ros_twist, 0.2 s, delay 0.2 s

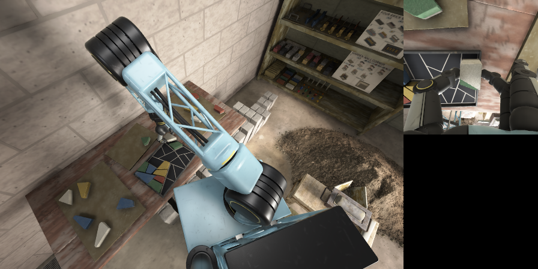R 603 212 84, 2 -4 -100, 57 -82 4, 43, tips 0 -35 176, 30 102 174, 0 31 178, -30 98 175. Base. Camera 5 182 1024, 49 -16 -85, -32 -95 0

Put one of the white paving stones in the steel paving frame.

twist: {linear: {x: -0.004, y: 0.004, z: -0.034}, angular: {x: 0.00, y: 0.00, z: 0.00}}
gripper: {position: 0.028}
thumb: {thumb_x: 0.000, thumb_y: 0.000, thumb_z: 0.000}
index: {index_x: 0.000, index_y: 0.000, index_z: 0.000}
middle: {middle_x: 0.000, middle_y: 0.000, middle_z: 0.000}
ring: {ring_x: 0.000, ring_y: 0.000, ring_z: 0.000}
cmd_vel: {linear: {x: 0.000, y: 0.000}, angular: {z: 0.00}}
